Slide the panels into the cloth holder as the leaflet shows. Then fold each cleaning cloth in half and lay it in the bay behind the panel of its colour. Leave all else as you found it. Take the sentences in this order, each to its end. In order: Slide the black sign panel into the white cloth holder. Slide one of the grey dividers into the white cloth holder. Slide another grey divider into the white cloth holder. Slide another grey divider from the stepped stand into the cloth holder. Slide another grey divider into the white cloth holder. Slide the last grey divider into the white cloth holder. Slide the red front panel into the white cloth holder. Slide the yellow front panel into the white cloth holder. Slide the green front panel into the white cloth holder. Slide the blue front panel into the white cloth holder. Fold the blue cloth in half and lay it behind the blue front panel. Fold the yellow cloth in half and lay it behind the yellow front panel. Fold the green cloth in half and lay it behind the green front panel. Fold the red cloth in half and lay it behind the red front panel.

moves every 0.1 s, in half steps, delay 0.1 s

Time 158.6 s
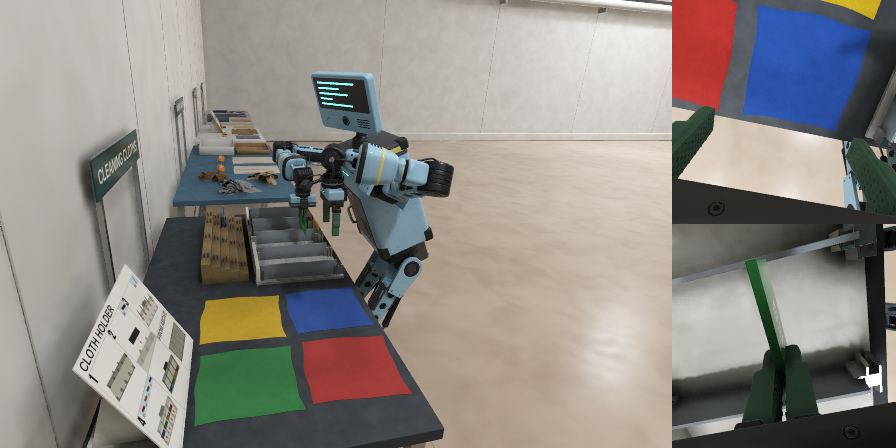C520 R470656675500600500597500525005e439590744 L501610543501600500475500597110e577568545

hold
hold
hold
R504500502
R511502503
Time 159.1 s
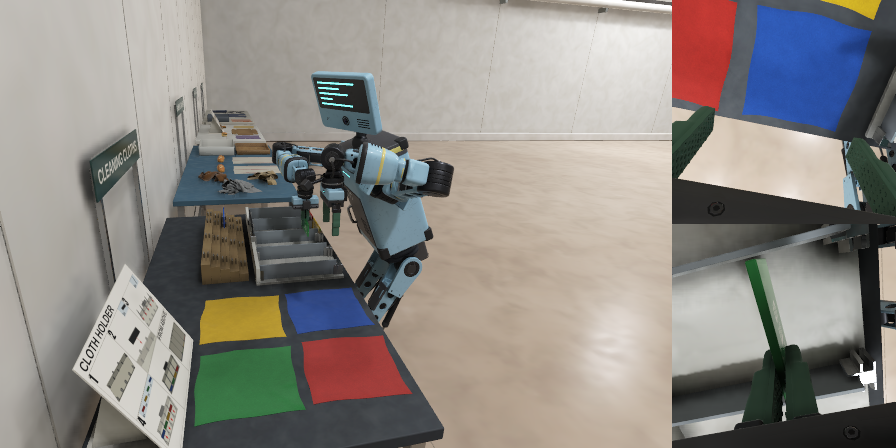C520 R472656675500600500597500525005e439591744 L501610543501600500475500597110e577568545

R524506505
R532510508
R538510511
R541510511
R541512511e501502480
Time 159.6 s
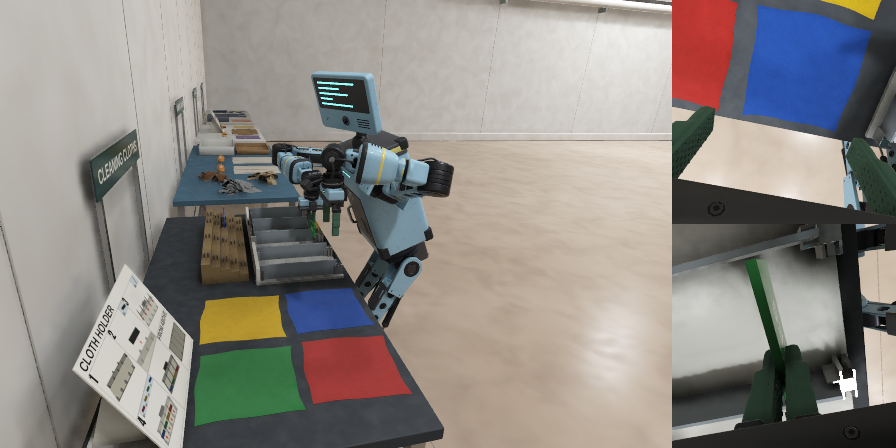C520 R480659677500600500597500525005e439593741 L501610543501600500475500597110e577568545

R539512510
R539510510
R539510510
R537514509
R530518508
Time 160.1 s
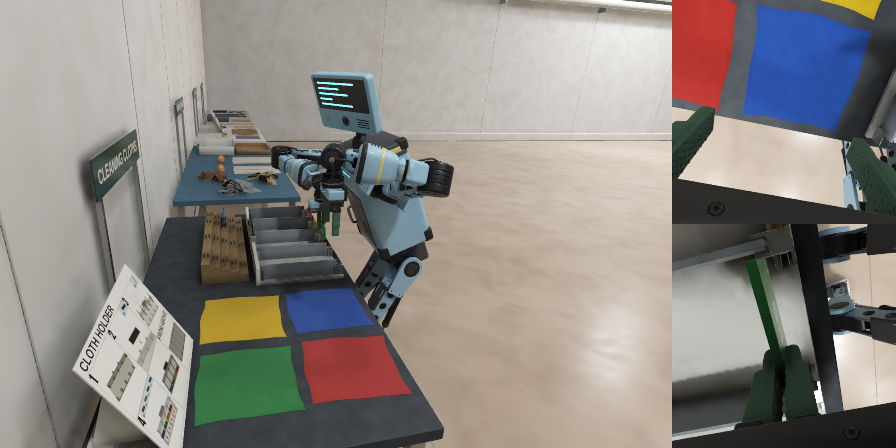C520 R491662679500600500597500524005e439595735 L501610543501600500475500597110e577569545

R518518505500498500500
R507514502
hold
hold
hold
